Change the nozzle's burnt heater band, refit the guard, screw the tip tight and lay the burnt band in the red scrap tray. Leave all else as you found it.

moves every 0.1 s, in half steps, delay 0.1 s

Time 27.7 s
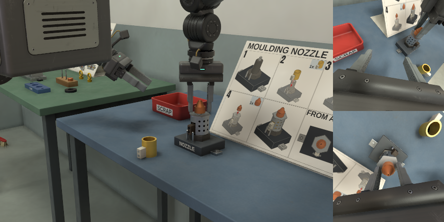C517 R521576495500600500402500520038e547481446 L485566528581558490489500401078e372548528

R498500498500628500500e502504500
R500500500500626500500e500500502
R500500500500628500500e500502500
R500500500500628500500e498496502
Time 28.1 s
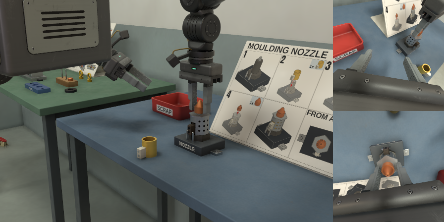C517 R521576495500600500449500586038e547482446 L485566528581558490489500401078e372548527

R500500498500628500500e500500500 Le500498498
R500498500500628500500e500496502
R500502498500628500500e500506500 Le502506502
R500500500500628500500e500500502
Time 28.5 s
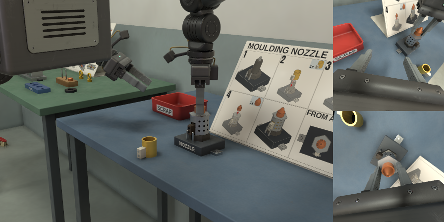C517 R521576495500600500530500595038e547482446 L485566528581558490489500401078e373549527

R500498500500628500500e500500502
R500500500500628500500e498496502
R500500500500628500500
R500500500500628500500e500502502
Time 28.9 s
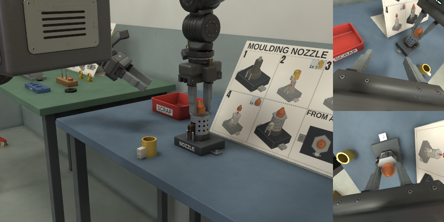C517 R521576495500600500591500542038e547482446 L485566528581558490489500401078e373549527

R500500500500628502500e502500500
R500500500500620500500
R500500498500582500500
R500500498500540500500
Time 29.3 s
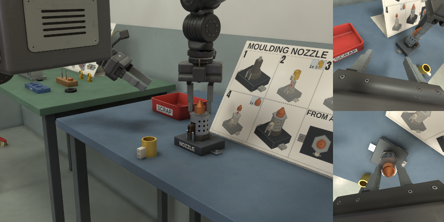C517 R521576495500600500595500469038e548484446 L485566528581558490488500401078e372548527

hold
R500500500500500500462
hold
hold
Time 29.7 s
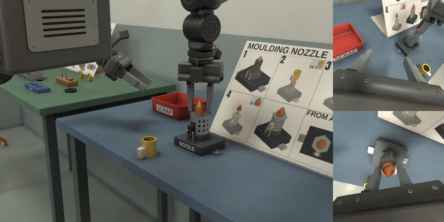C517 R521576495500600500594500466030e548484446 L485566528581558490489500401078e372548527

hold
hold
hold
R500498500500454500500
R498498500500408500500
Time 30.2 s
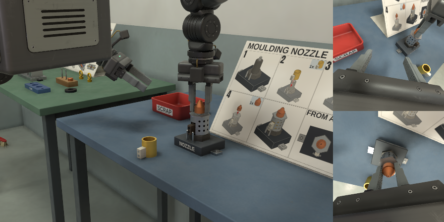C517 R521576495500600500598500481029e548484446 L485566528581558490489500401078e372548527

R500498500500376500500
R500498500500372500500e492468507
R500498500500370500500
R500498500500370500500e490462507
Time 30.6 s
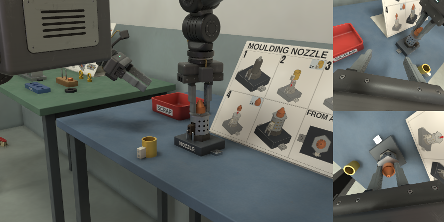C517 R521576495500600500586500552029e546478447 L485566528581558490489500401078e373549527

R500498500500372500500
R502498500500372500500
R502498502500372500500e483468511
R502498502500374500500
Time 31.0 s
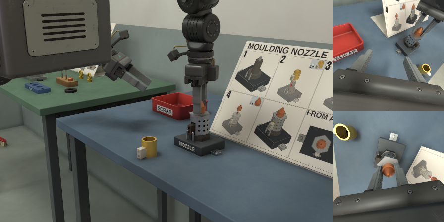C517 R521576495500600500519500598029e544473449 L485566528581558490489500401078e373549528

R502498502500374500500
R502498502500372500500e488484507
R502498502500372500500e496496502
R502498504500372500500e500500500
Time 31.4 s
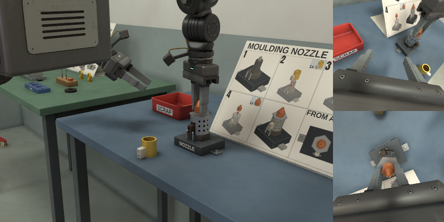C517 R521576494500600500441500580029e542469450 L485566528581558490489500401078e373549527

R502498504500372500500e500500500
R500498504500372500500e500500500
R500498504500372500500e500500500
R500498504500372500500e500500500
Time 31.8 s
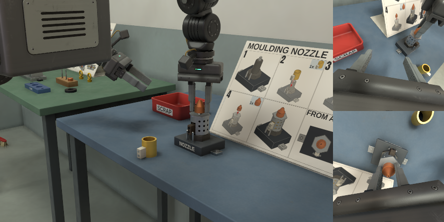C517 R521576494500600500400500500029e542469450 L485566527581558490488500401078e373549527

R500498504500370500500e496496502
R500498504500372500500e500500500
R498498504502372500500e504504498
R498498504502372500500e500500500
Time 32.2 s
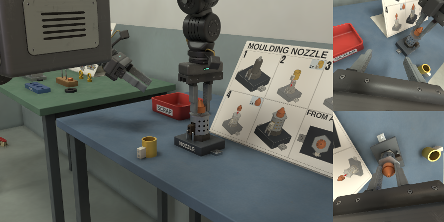C517 R521576494500600500426500433029e542469450 L485566528581558490488500401078e373549527

R498498504500372500500e500500500
R498498504500372500500e500500500
R498498504500372500500e500498500
R498498502500380500510
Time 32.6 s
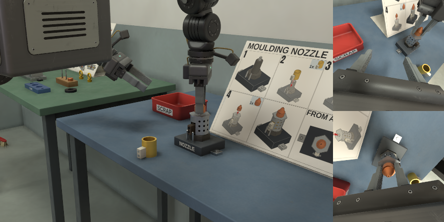C517 R521576495500600500511500401029e542469450 L485566528581558490489500401078e373549527

R498498502500418500509
R498500500500462500500
R498500500
hold
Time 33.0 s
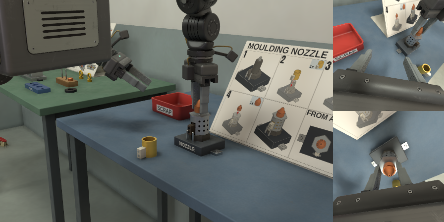C517 R521576495500600500536500407038e541467450 L485566528581558490489500401078e373549527

hold
R500500500500546500500
R500500500500588500500
R500500498500618500500
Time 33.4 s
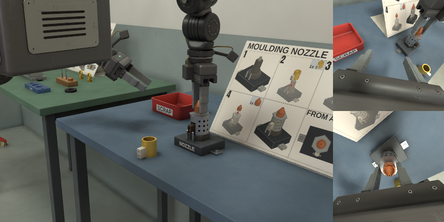C517 R521576495500600500511500401038e542469450 L485566528581558490489500401078e373549527

R502500498500620500500
R502500500500622500500
R500500500500622500500
R498500500500620500500
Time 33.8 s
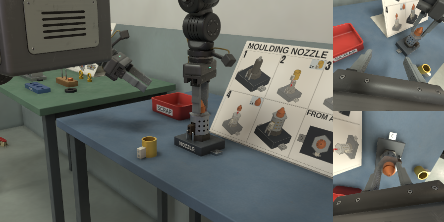C517 R521576495500600500437500422038e545475448 L485566528581558490489500401078e373549527

R500500500500620500500
R500500500500620500500
R502500500500620500500e508522493
R500500500500620500500
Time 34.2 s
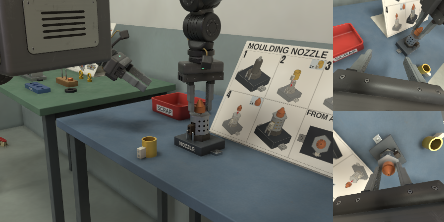C517 R521575495500600500400500499038e547481446 L485566528581558490489500401078e373549527

R500500500500620498500e500508500
R498500498500620498500e500504502
R498500500500620500500e498492502
R498500500500620500500
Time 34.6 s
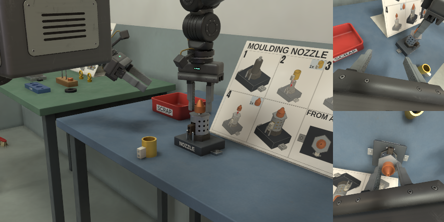C517 R521576495500600500422500562038e548482446 L485566528581558490489500401078e373549528

R500500500500622500500e498496502
R500500498500622500500e500500500
R502498500500620500500e500492502
R500500500500620500500e500502500
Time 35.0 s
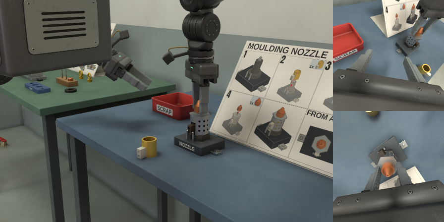C517 R521575495500600500490500599038e547481446 L485566528581558490489500401078e373548527

R500500500500620500500e500498502
R500500500500622500500e500500500
R500500500500622500500e498494502
R500500498500622500500
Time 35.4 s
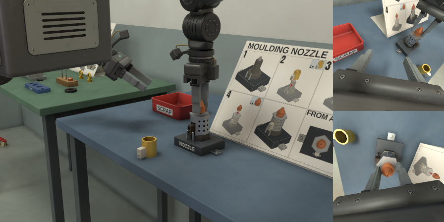C517 R521576495500600500571500571038e547481446 L485566528581558490489500401078e373549528

R500498500500620500500e500500500
R500500498500620500500e502506500
R500500500500614500500e498494502
R498500500500582502500
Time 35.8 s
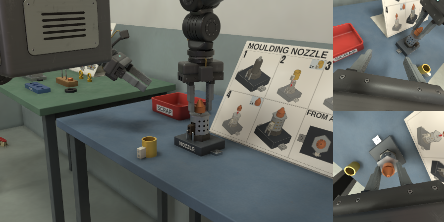C517 R521576495500600500599500511038e547482446 L485566528581558490489500401078e373549527

R500500500500544500500e500496502
R500500498500516500500
hold
hold
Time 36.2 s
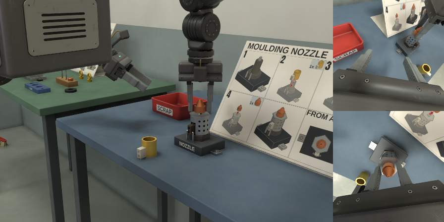C517 R521576495500600500600500491038e547481446 L485566528581558490489500401078e373549527

R500500500500500500462
hold
hold
hold
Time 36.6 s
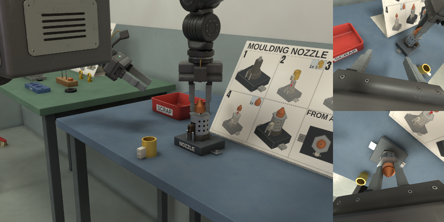C517 R521576495500600500600500491029e547481446 L485566528581558490489500401078e373549528

hold
hold
R500500500500454500500
R500498500500410500500e490474507
R500498500500382500500
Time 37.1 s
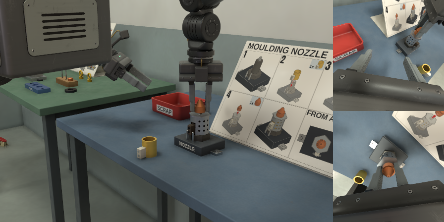C517 R521576495500600500597500526028e547480447 L485566528581558490489500401078e373549527

R500498500500380500500
R500498500500380500500
R500498500500380500500e487466509
R502498500500378500500
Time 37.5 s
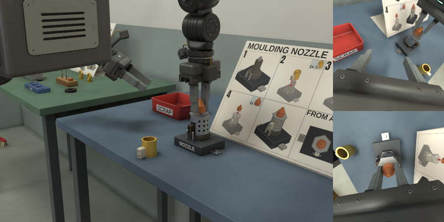C517 R521576495500600500558500581028e545474448 L485566528581558490489500401078e373549527

R502498500500378500500
R502498502500378500500
R502498502500378500500e490482505
R502498502500378500500
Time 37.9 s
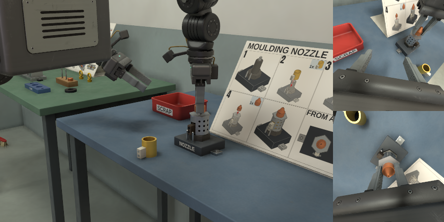C517 R521576495500600500473500596028e543469449 L485566527581558490489500401078e373549527

R502498502500380500500e496496502
R502498504500378500500e504502498
R502498504500380500500
R502498504500378500500e500502500
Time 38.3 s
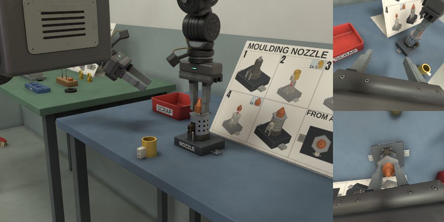C517 R521575494500600500418500557028e542469450 L485566527581558490488500401078e373549527

R500498504500378500500e500500500
R500498504500378500500e504504498
R500498504500380500500
R500498504500380500500e496496502
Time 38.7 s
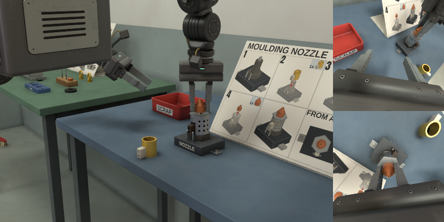C517 R521575494500600500402500482028e542468450 L485566527581558490488500401078e373549527

R500498504500378500500e500500500
R498498504500380500500e500502500
R498498504500378500500e500500500
R498498504500378500500e500500500
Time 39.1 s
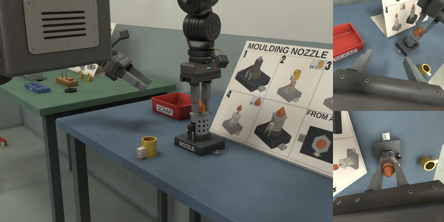C517 R521575495500600500444500417028e542468450 L485566527581558490488500401078e373549527

R498498502500378500500e500500500
R498498502502380500500
R498498502502386502500
R498494502500422500500
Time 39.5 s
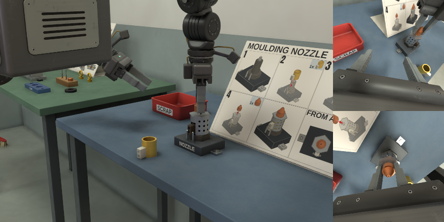C517 R521575495500600500519500402028e541467450 L485566528581558490489500401078e373549527

R498492502500464500500
R498492500500492500500
R498496500
hold
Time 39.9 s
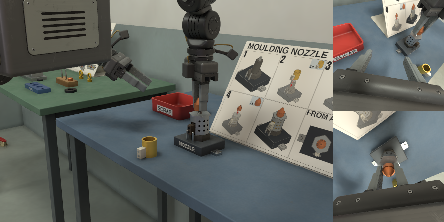C517 R521574495500600500534500406028e540465450 L485566528581558490489500401078e373549527

hold
R502480498
R504462496500502500500
R511456483500510500500
R518468465500520500500
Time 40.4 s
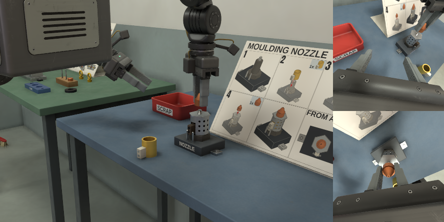C517 R522568493500600500531500405028e542461448 L485566528581558490489500401078e373549527

R529484448500532500500
R536494438500538500500
R540502431498540500500
R540504431500540500500
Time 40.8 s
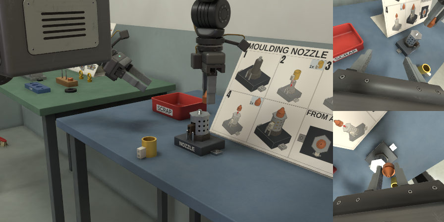C517 R528567483500600500510500401028e550459440 L485566528581558490488500401078e373549527

R538504431500542500500
R538504431500542500500e558522434 L502500498
R538504431500542500500e556526432 L511502487500502502500
R538506433500540500500 L526506472500506502500
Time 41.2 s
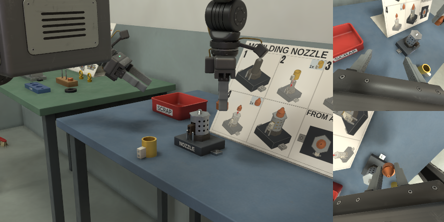C517 R536568469500600501480501402028e561462428 L486566526581558490488499401078e373549527

R534510442500540500500 L547510453500512500500
R529516448498540500500 L562514438500516500500
R525520456498540500500e529530456 L571516425500520500500
R523528458500538500500e529544456 L575518421502520500500
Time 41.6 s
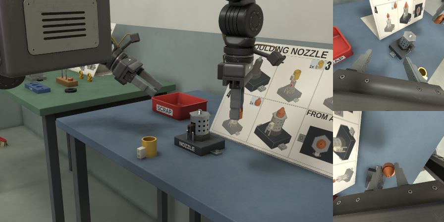C517 R541571460500600500458500409028e567466418 L496569516579558482479499402078e385552526

R525554458500526500500e531558454 L577518419502520500500
R525580456500512500500e522566467 L577518419500520500500
R520602467e517586477 L579526425500518500500
R511606481e507596486 L578534437500514500500e551510479
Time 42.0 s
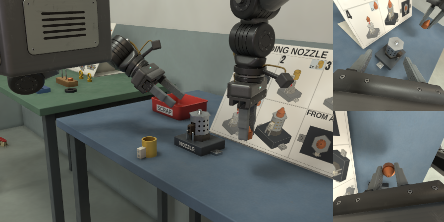C517 R545584453500600500447500415028e572478411 L511573501576558473466500406078e401555521

R502594494 L569538455e564510462
R500572498 L556536470
R498546500 L541528481
R498530500 L525522488
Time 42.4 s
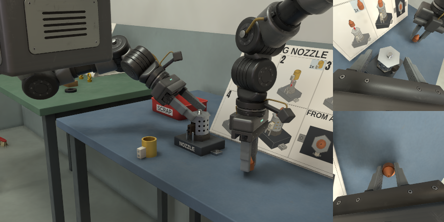C517 R546599452500600500448500415028e571491411 L523579494575559470463500407078e411556514

R498514500 L512510495
L504504498
hold
R500502500500500500524 L500500500500500500460
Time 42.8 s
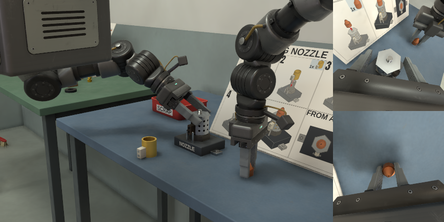C517 R546601452500600500448500415028e571493412 L524581494576558470463500407078e412557513

L500500500500500500460
L500500500500500500460
hold
L500500500500500500460
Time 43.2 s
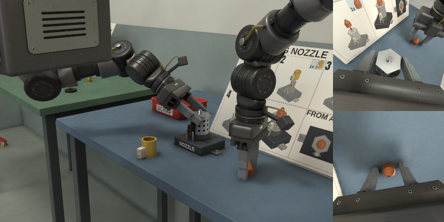C517 R546601452500600500448500415052e571493412 L524581494576558470463500407051e412557513

L500500500500500500460
L500500500500500500490
L500500500500500500490
L500500500500500500490
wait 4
L500482500
L500464500
L500436500
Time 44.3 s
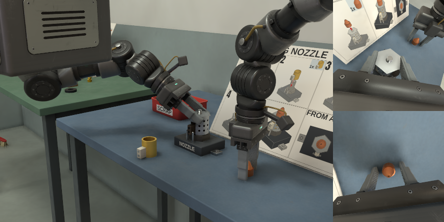C517 R546601452500600500448500415053e571493412 L524579494575558470463500407050e413556514

L498418498
L497404486
L492408468e535472518
L486442435
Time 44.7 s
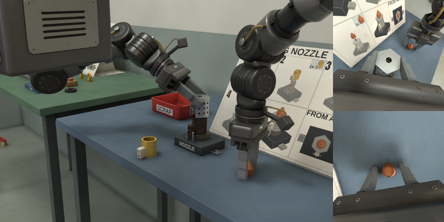C517 R546601452500600500448500415053e571493412 L524564492576558470464500407050e417550519

L478484405
L473518388
L471532388
L476554403
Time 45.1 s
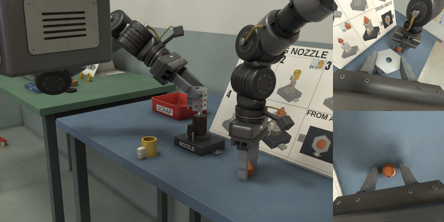C517 R546601452500600500448500415052e571493412 L520562475576558471464500407050e418556511

L481578423e455564417
L487600453e439560420
L492606476e436548434
L496596494e447530455
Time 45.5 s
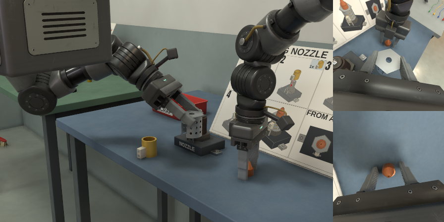C517 R546601452500600500448500415052e571493412 L517577462575559470463500407050e408567497

L498576500e462520470
L498552502e477512481
L498534502500500500527
L498516502
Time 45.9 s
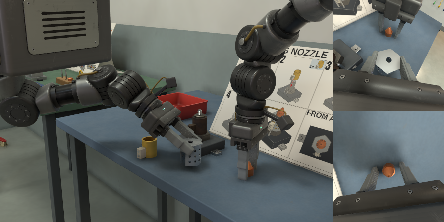C517 R546601452500600500448500415052e571493412 L516591462575558470463500407050e403569493

hold
hold
hold
hold
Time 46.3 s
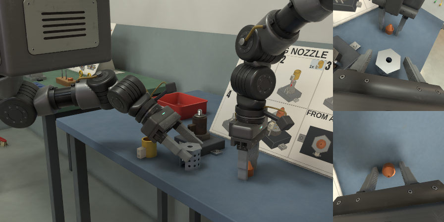C517 R546601452500600500448500415052e571493412 L516592462575559470463500407077e403570493

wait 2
L494482502
L488460507
L479430513
L474416526500500500488
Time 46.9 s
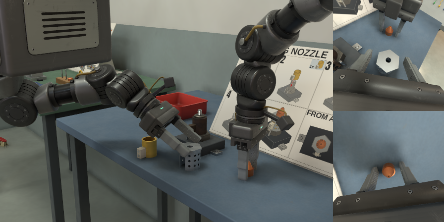C517 R546601452500600500448500415052e571493412 L513583463575558470463500407077e403568496

L480428557500498502500
L490452591502494504500
L499478612500492504500e502464566
L506490618500490504500e498468556
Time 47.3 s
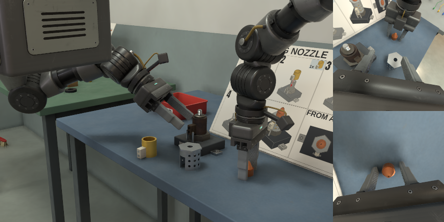C517 R546601452500600500448500415053e571493412 L512575477576560473466500406065e405562509

L519506613500492504500e503472542
L532518596502492504500
L548534557
L553542519
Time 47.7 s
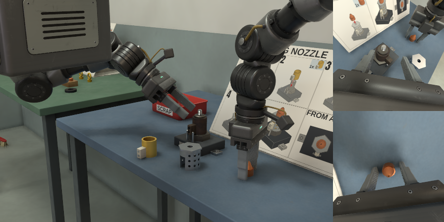C517 R546601452500600500448500415052e571493412 L517578495575562477471500404065e407557515

L548538493
L533528490
L518514493
hold
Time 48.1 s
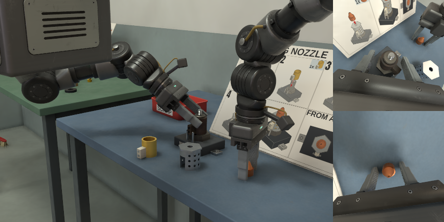C517 R546601452500600500448500415052e571493412 L524583494575562477471500404065e411558512

hold
L498498500500500500460
L500498500500500500460
L500500500500500500460
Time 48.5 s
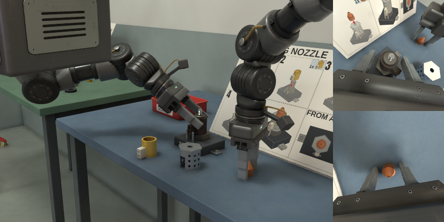C517 R546601452500600500448500415052e571493412 L524583494575562477471500404043e411558512

L500500498500500500460
L500500502500498500461
hold
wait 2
L500484502
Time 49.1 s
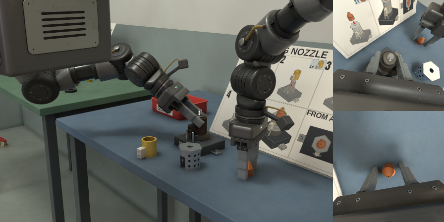C517 R546601452500600500448500415052e571493412 L524583494575562478472500404038e411558511

R500496500500500500514 L500466502
R500480500 L500440502
R498458500 L498424502
R490426505 L495406508
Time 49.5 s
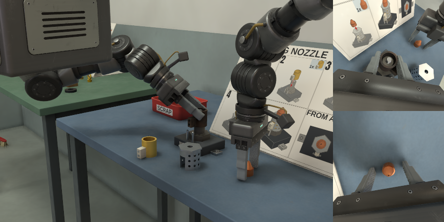C517 R546596452500600500448500415066e572490411 L524572494575562477472500404038e414555515

R481408511500498500500 L485404519e525456542
R465416520500488500500 L465430546502496500500e493468543
R448442525500474500500 L442468570500492500500e455484541
R426466537500464500500 L427496587500490500500e424494537
